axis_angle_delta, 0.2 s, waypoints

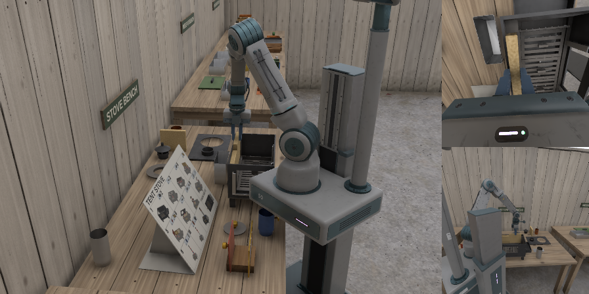R -6 -412 887, 1 -1 -100, -71 71 -1, 17. Base. Camera 1025 864 1625, -54 -72 -43, -80 60 -2

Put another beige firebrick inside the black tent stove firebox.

position: 0.1 -0.1 -0.9; rotation: 0.69 0.71 0.12 0.6; gripper: 0.0
base: 0.0 0.0 0.0
